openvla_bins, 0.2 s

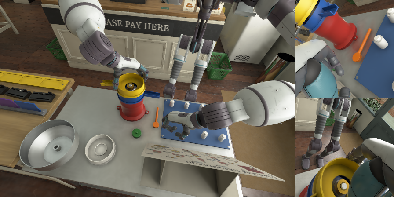R -86 -82 697, -3 64 76, 86 -37 35, 119, tips 21 -16 150, 31 134 152, 6 131 155. L 116 165 688, -19 77 60, 78 49 -38, 16, tips 24 -33 133, 26 -83 135, 8 -54 93. Camera 712, 3 -64 -77

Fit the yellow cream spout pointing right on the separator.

127 130 131 132 127 131 243 128 128 128 128 128 128 128 128 128 128 128 128 128 128 128 35 128 128 128 128 128 128 128 128 128
